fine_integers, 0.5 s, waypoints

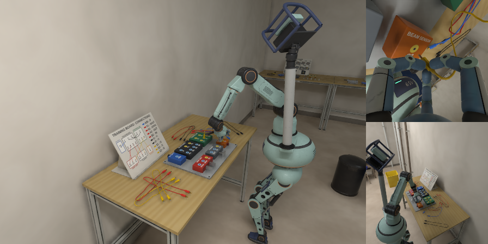R 345 158 912, 5 -73 -68, 10 -68 73, 10, tips 0 -11 131, 13 6 132, -12 6 132. Base. Camera -194 1598 1661, 48 -78 -39, -85 -52 0
34501,15786,91241,23201,1426,94,972,0,-1137,13118,1264,636,13184,-1153,613,13199,0,0,0

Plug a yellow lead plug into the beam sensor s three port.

34501,15786,91041,23237,1461,156,0,0,-1057,13160,-134,430,12186,297,301,12108,-18,34,0
